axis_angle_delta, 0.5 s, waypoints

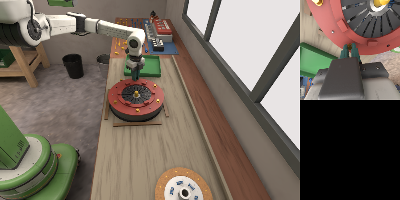R 700 256 113, 0 0 -100, -69 -72 0, 13. Base. Camera 750 -564 696, 4 73 -68, 100 0 6

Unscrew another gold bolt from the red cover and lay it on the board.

position: 0.0 0.0 0.1; rotation: 0.00 0.00 1.00 60.0; gripper: 0.8
base: 0.0 0.0 0.0
